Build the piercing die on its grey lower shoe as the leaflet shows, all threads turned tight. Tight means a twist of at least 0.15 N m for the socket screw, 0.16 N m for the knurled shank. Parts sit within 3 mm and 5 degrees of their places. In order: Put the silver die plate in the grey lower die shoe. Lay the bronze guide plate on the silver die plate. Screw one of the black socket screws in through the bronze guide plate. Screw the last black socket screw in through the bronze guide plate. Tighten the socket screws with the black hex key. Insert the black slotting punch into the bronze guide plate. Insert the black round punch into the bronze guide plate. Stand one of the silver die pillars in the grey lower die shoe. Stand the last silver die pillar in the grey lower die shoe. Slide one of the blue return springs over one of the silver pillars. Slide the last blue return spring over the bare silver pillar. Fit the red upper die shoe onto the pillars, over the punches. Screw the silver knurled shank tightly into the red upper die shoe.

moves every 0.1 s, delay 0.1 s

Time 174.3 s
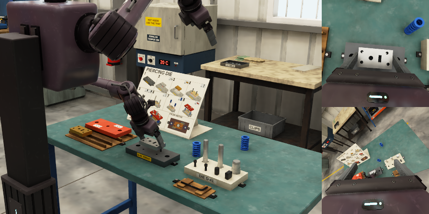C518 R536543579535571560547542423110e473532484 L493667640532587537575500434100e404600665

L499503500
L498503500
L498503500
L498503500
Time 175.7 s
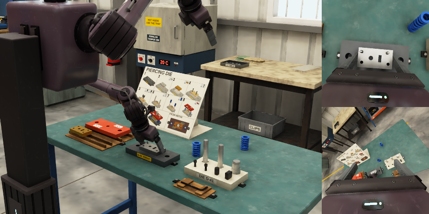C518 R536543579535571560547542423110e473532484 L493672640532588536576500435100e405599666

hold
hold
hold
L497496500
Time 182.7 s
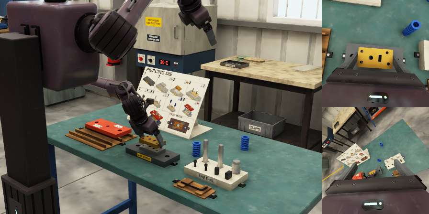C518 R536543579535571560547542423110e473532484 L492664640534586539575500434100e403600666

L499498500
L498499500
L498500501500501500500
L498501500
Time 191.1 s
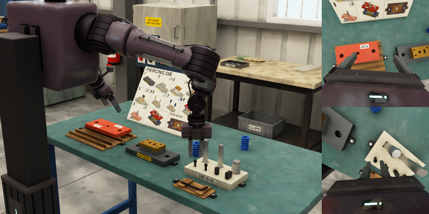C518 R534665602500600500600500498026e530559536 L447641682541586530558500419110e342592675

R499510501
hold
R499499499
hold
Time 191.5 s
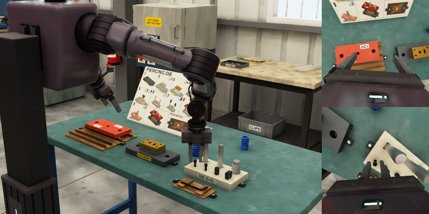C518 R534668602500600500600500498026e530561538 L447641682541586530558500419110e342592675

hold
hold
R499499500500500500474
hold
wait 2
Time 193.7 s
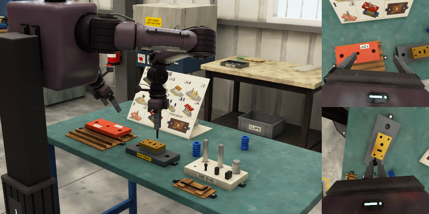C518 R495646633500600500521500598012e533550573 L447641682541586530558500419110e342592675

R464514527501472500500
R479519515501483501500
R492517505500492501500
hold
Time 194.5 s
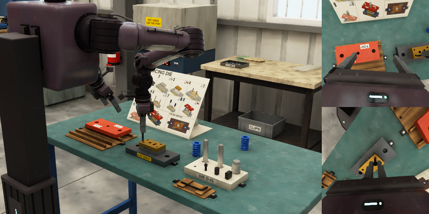C518 R482654643500600500484500599012e525552593 L447640682541586529558500419110e342592675

hold
R501500498
hold
hold
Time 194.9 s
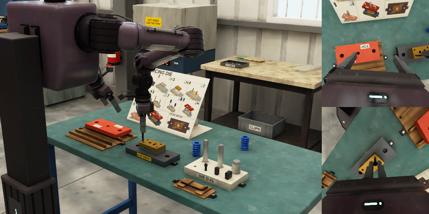C518 R482654643500600500484500599012e525552593 L447641682541586529558500419110e342592675

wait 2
R500500499
R501501499501500499500
R501503499
R500504499
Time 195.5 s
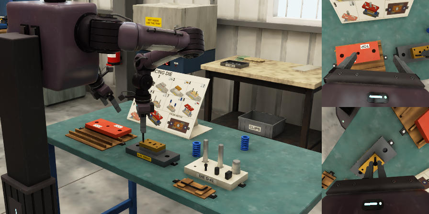C518 R483655643500600500484500599012e525553592 L447641682541586529558500419110e342592675

R499505499
R499505499
R500505499
R500505498
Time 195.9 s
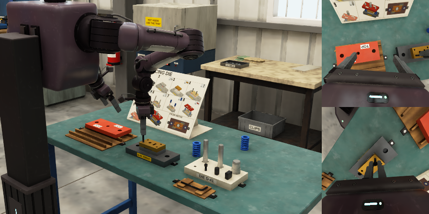C518 R483657643500600500484500599012e525554593 L447641682541586529558500419110e342592675

R500505498
R500505499
R500505499
R499505499
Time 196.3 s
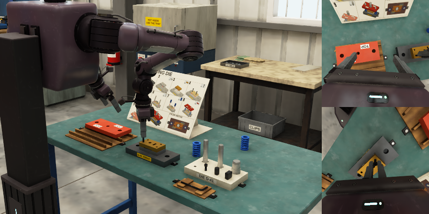C518 R483659643500600500484500599012e525555593 L447641682541586529558500419110e342592675

R499504499
R500504499
R500505499
R500506498
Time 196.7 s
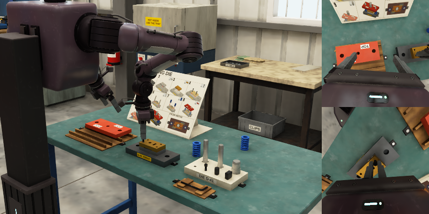C518 R483662643500600500484500599012e524556593 L447641682541586529558500419110e342592675

R500505498
R500504499
hold
R500501499
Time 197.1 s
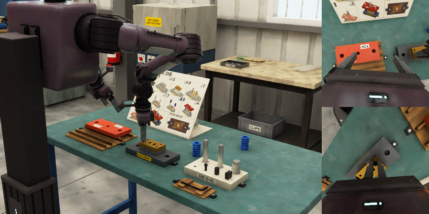C518 R483664643500600500484500599012e524558593 L447640682541586529558500419110e342592675

hold
hold
R500501499500525500500
R500501499500549500500
R500501499500558500500
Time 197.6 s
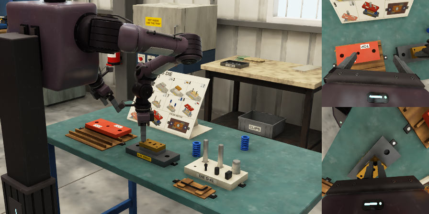C518 R483664643500600500499500600012e524559593 L447641682541586529558500419110e342592675

R500501499500559500500
R500501499500559500500
R499501499500559500500
R499501499500559500500
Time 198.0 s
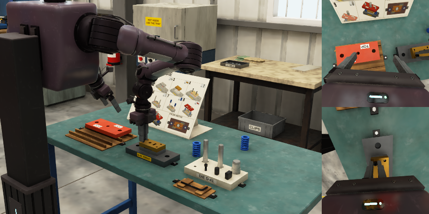C518 R483664643500600500576500565012e524565589 L447641682541586529558500419110e342593675

R499501499501559500500
R499501499500559500500e499505498
R499501499500559500500
R499501499500559500500e499500502
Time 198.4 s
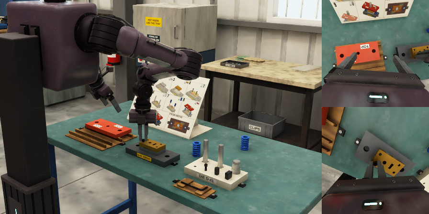C518 R482664643500600500598500482012e523570587 L447641682541586529558500419110e342593675

R499501499500559500500
R499501499500559500500e499499502
R499501500500559500500
R499501500500559500500e499500502
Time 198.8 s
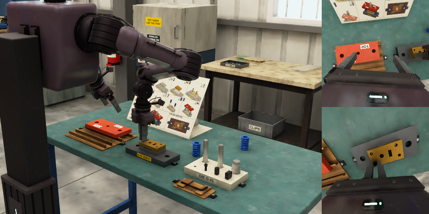C518 R482664643500600500548500412012e523570586 L447640682541586529558500419110e342592675

R499501500500559500500e500499502
R499501500500559500500e500499502
R499501500500559500500e499502500
R499501500500559500500e499500501
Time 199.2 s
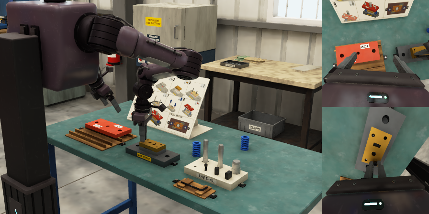C518 R482664643500600500463500407012e523570587 L447641682541586529558500419110e342593675

R500500500500559500500e500501499
R500500500500559500500e500502499
R500500500500559500500e499502500
R500500500500559500500e499501500
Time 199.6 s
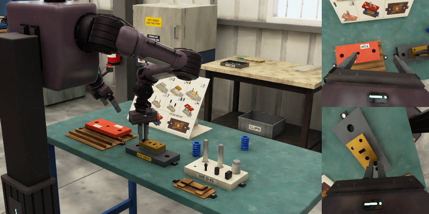C518 R482664643500600500404500471012e523571586 L447641682541586529558500419110e342592675

R500500499500555500500e500499501
R500500499501534500500
R500500500500511500500
R499500500500502500500
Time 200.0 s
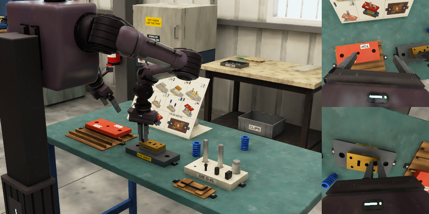C518 R483664643500600500410500543012e523571586 L447641682541586529558500419110e342592675

hold
hold
R499500500500499500510
R500500499500500500508
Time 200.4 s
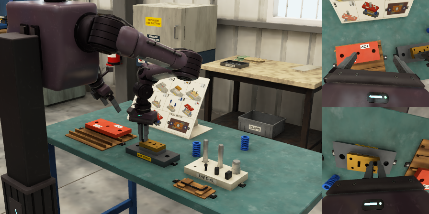C518 R483664643500600500410500544012e523571586 L447641682541586529558500419110e342592675

R500500499501500500500
R499500499
R499500499500495500500
R500499499500475500500
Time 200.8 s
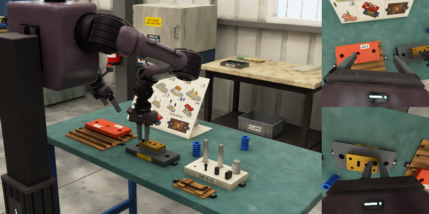C518 R482664643500600500410499543020e523571586 L447641682541586529558500419110e342592675

R500498499500454500500e502488508
R499499499500444500500
R499499499500442500500
R499499498500442500500e501485509
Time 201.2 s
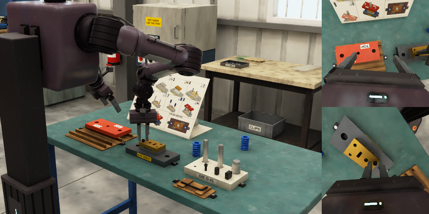C518 R482664643499600500403499476020e523567588 L447641682541586529558500419110e342593675

R500499498501442500500
R500499499501442500500
R500499499500442500500e499484511
R500499499500441500500
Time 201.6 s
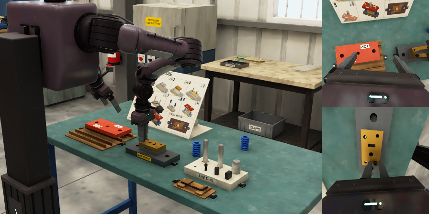C518 R482664643500600500457500410020e524561591 L447641682541586529558500419110e342592675

R500500499500441500500
R499500499500442500500e497484511
R500499498500442500500
R500499498500442500500
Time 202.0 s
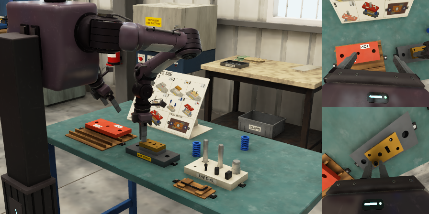C518 R482664643500600499544499410020e523554596 L447640682541586529558500419110e342592675

R500500498500442500500
R500499499501442500500e497491506
R500499499501442501500e500499500
R500500499500442500500e501501499
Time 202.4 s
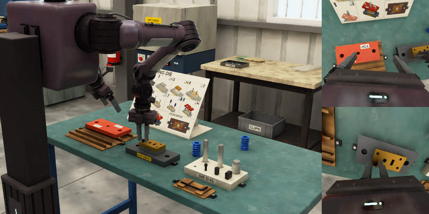C518 R482664643500600500597500477020e521548600 L446641682541586529558500419110e342592675

R501500499500442500500e499501501
R500499499500442500500e500500500
R500499499500442500500e500500500
R500499499500442500500e499500501
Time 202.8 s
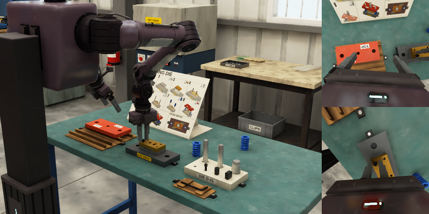C518 R482664643500600500579500561020e522548600 L447641682541586529558500419110e342592675

R500499499500442500500e500500500
R500500499500441500500
R500500499500445500500
R500499500500466500500
